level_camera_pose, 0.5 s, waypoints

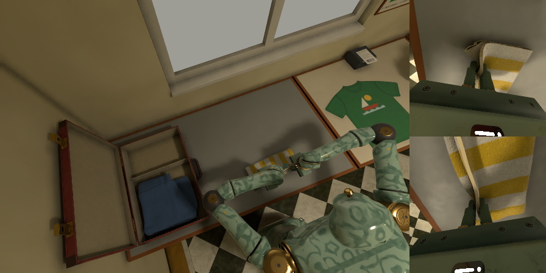R 404 1090 286, -4 99 9, -37 -10 92, 10. L 235 1089 221, -3 99 10, -36 -11 93, 10. Base. Camera 1110, -7 91 41, 100 7 0
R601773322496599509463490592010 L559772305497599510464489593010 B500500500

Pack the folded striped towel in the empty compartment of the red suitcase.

R598759328497599510463490592006 L556758312496599511464488592005
